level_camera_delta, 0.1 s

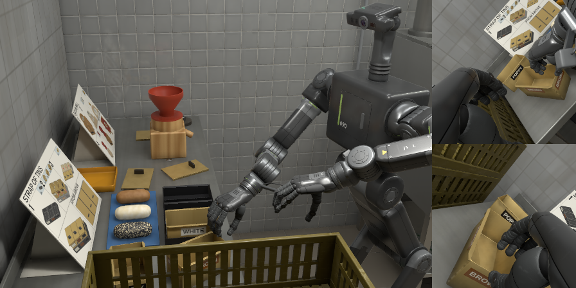R 28 783 1123, -28 94 -19, -77 -34 -54, 30, tips 15 24 125, 21 70 125, 4 69 125, -12 70 121, -28 72 109. L 207 643 1016, -32 95 -3, 93 31 -17, 71, tips 15 -4 125, 21 -90 126, 4 -90 125, -12 -91 122, -27 -92 108. Base. Camera 900, 0 41 91, 100 -1 0

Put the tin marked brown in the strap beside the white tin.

R503521499t500500499i500500499m500500500r500500500l500500500 L500500500500500500501t500500500i500500500m500500500r500500500l500499500 B500500500
